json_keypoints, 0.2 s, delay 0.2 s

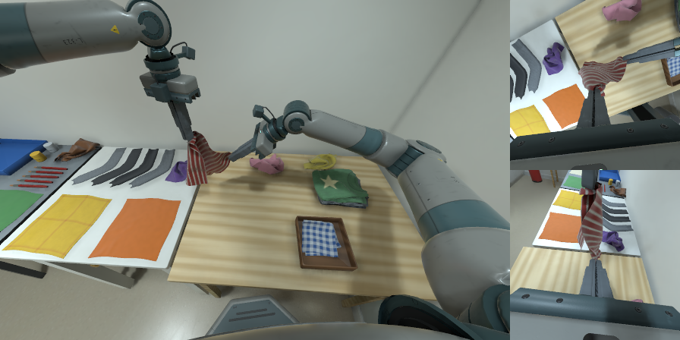R 592 16 249, 21 71 -67, 97 -25 3, 2. L 586 145 356, 0 0 -100, -44 -90 0, 2. Base. Camera 136 -9 661, 68 -8 -73, -11 -99 0
{"right": {"points": [567.3, -69.1, 329.1, 581.4, 19.0, 248.2, 602.5, 13.7, 248.9]}, "left": {"points": [586.1, 145.7, 476.4, 581.1, 135.5, 356.5, 590.6, 155.1, 356.4]}, "base": [0.0, 0.0, 0.000]}

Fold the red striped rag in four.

{"right": {"points": [560.9, -80.7, 358.0, 569.9, -8.4, 262.0, 592.3, -12.9, 263.4]}, "left": {"points": [576.4, 143.3, 459.8, 568.2, 134.9, 339.9, 583.6, 151.1, 339.8]}, "base": [0.1, 0.0, 0.001]}
